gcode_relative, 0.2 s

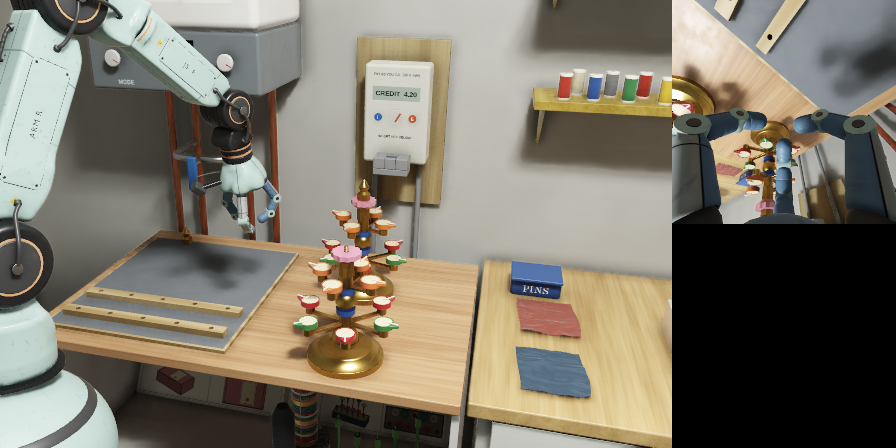R 426 -203 187, 17 -10 -98, 97 21 14, 29, tips 0 -29 133, 18 10 133, -16 9 133. Base. Camera -695 -660 676, 90 23 -38, 25 -97 0

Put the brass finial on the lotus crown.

G91 G1 X15.1 Y25.3 Z-10.7 A-0.1 B-1.9 C-3.6 S21.9
M100 (thumb) 0.0 2.8 0.0
M100 (index) 1.1 0.1 0.2
M100 (middle) 0.8 -1.2 0.3
